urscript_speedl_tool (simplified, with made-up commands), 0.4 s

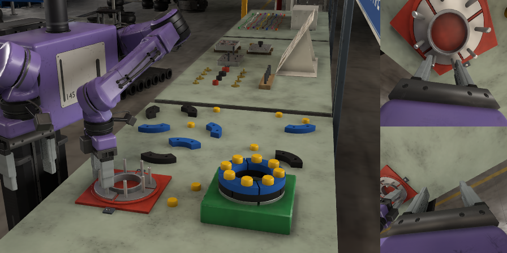R -307 414 817, 0 100 0, -62 0 -79, 76. L -216 541 1049, 0 100 0, 50 0 -87, 55. Base. Camera 595, 0 36 93, 100 0 0

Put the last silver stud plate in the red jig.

right: speedl(in_tool([0.000, 0.000, 0.000, 0.00, 0.00, 0.00]), a=5)
right: rq_move(49)
left: speedl(in_tool([0.000, 0.000, 0.003, 0.00, 0.00, 0.00]), a=5)
left: rq_move(134)
set_base([0.000, 0.000, 0.000])
